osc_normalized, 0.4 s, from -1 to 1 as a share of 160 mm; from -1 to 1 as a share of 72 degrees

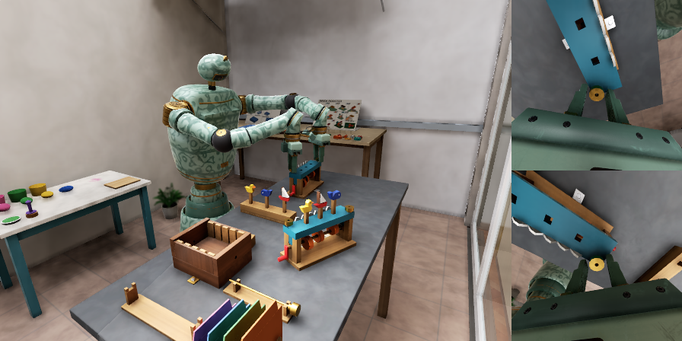R 596 -63 126, -1 1 -100, 72 -69 -1, 34. L 629 137 125, 0 1 -100, -82 57 0, 34. Base. Camera 1153 -1115 503, -55 78 -31, 82 57 -4

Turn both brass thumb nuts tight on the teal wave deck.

[0.001, 0.003, -0.001, -0.001, 0.003, 0.006, 0.73, 0.000, -0.002, 0.004, 0.001, 0.002, 0.006, 0.73, 0.000, 0.000, 0.000]
